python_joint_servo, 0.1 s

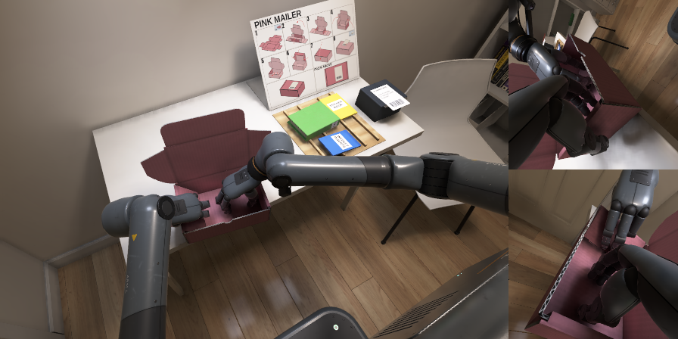R joints 39 23 -56 91 53 -57 -14, 525 81 799, 0 0 -100, 28 96 0, 44, tips 17 17 123, 26 77 125, 6 77 125, -13 40 67. L joints 11 40 -15 105 70 -72 -84, 551 219 825, 43 -1 -90, 14 99 6, 48, tips 17 -16 124, 27 -84 125, 6 -78 125, -13 -40 66. Torso joints 658. Base. Camera 167 225 1501, 52 -28 -81, -48 -88 0
right.servo_j([0.688, 0.395, -0.976, 1.596, 0.927, -0.994, -0.239])
right.gripper.move(0.044)
right.move_thumb(0.017, 0.017, 0.123)
right.move_index(0.026, 0.077, 0.125)
right.move_middle(0.006, 0.077, 0.125)
right.move_ring(-0.013, 0.040, 0.067)
left.servo_j([0.198, 0.691, -0.254, 1.841, 1.219, -1.259, -1.459])
left.gripper.move(0.048)
left.move_thumb(0.017, -0.016, 0.124)
left.move_index(0.027, -0.084, 0.125)
left.move_middle(0.006, -0.078, 0.125)
left.move_ring(-0.013, -0.040, 0.066)
torso.move(0.658)
base.move(0.000, 0.000, 0.000)

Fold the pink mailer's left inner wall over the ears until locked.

right.servo_j([0.688, 0.393, -0.991, 1.571, 0.928, -1.003, -0.250])
right.gripper.move(0.043)
right.move_thumb(0.016, 0.014, 0.123)
right.move_index(0.026, 0.071, 0.124)
right.move_ring(-0.013, 0.040, 0.066)
left.servo_j([0.203, 0.692, -0.253, 1.830, 1.221, -1.259, -1.465])
left.gripper.move(0.045)
left.move_thumb(0.017, -0.020, 0.124)
left.move_index(0.027, -0.083, 0.125)
